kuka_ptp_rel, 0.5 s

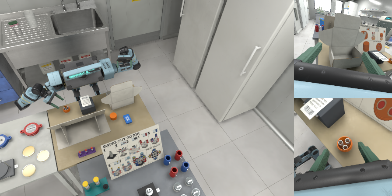R joints 110 72 -15 131 -63 91 9, 423 -258 87, 38 56 -74, 83 -56 0, 80. L joints 24 73 101 140 -72 73 26, 347 365 231, 93 -35 -7, -35 -94 -4, 110. Torso joints 114. Base. Camera 1647 -79 1483, -55 30 -78, 42 90 5

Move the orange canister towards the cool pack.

R: PTP_REL {A1 -6.27, A2 1.25, A3 0.26, A4 2.81, A5 -3.31, A6 -4.50, A7 -1.39}
